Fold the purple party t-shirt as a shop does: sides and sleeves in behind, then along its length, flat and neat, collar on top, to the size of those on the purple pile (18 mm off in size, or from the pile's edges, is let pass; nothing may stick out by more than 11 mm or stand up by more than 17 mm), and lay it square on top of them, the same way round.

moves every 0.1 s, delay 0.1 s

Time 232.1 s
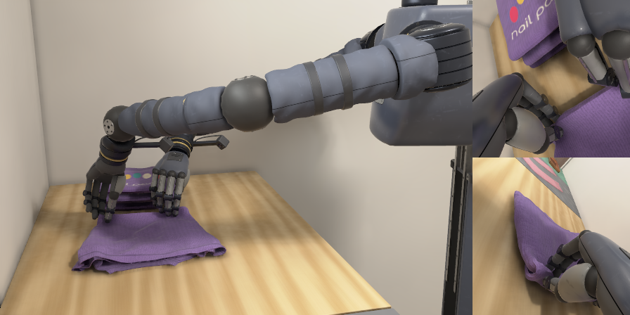C513 R461597542488595471499471404000t513544623i519560625m504558626r487553621l473554609e522547631 L426597534485594471537478410001t514467624i521451625m503452626r488453622l473451609e503529481

L500500500
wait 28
R500500501t505526486i501485494m500490495r500501500l499501500 L500500501t505468486i498517492m502508495r500498500l499499500
R500500502t503509495i501495498m500500498r500509501l499508501 L500500502t503482493i500502498m501496498r499489501l499493501
R500500503t502485501i501509500m500511499r500514501l499518501 L500500503t501504499i500483501m500483501r499479501l498477501
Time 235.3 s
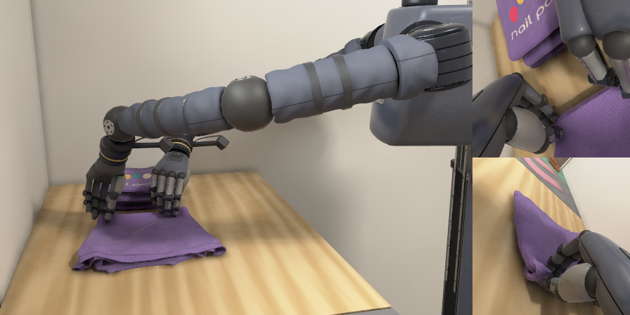C513 R461597542488595472499471404000t513544623i520560625m504558626r487553621l473555609e522547631 L426597534485594471537478410001t514467624i521451625m503452626r488453622l473451609e503530482

R500500504t501474501i500516500m500513499r501517500l500520500 L499500504t501516500i500475500m500476500r499474499l500475500
R499500504t501472501i500516500m500515500l501513499 L499500504t501521501i499477499m501481499r501481499l501483499
R499499503t500484500i500509500r500510499l501508499 L500500503t500513501m501488499r501491499l501491499
R500498502t500495500i500502500 L500498502i500496500r501497500l501495499
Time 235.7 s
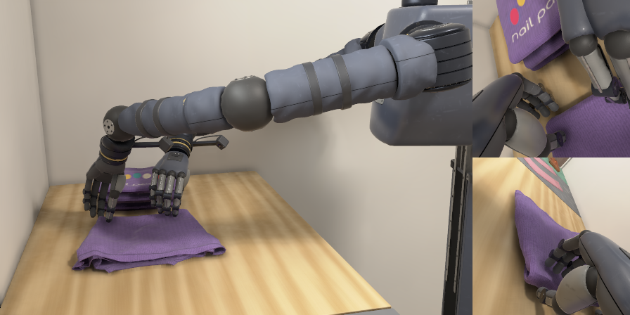C513 R461597544488595472499471404036t515522624i521574625m504572625r488571622l472575610e522547632 L425597536485594471537478410036t515479624i521428625m504428625r487426622l472426610e503530483

R500496502 L500496502t500500501e498494502
R500493502 L499493502t500499500
R500490501t500501500 L500490501
R500486499 L501486499
